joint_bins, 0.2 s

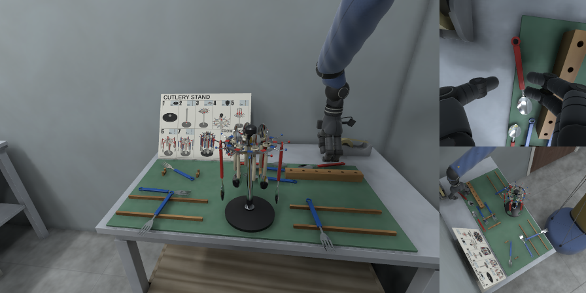R joints 78 33 -126 37 -53 25 -76, 926 -600 45, 0 -1 -100, -100 -5 0, 47, tips 0 -36 163, 15 33 162, -15 33 162. Torso joints 895. Base. Camera 76 -320 504, 88 16 -44, 15 -99 -5

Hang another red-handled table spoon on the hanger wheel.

127 135 134 138 129 119 95 55 128 128 128 128 124 128 128 124 128 129 128 128 128
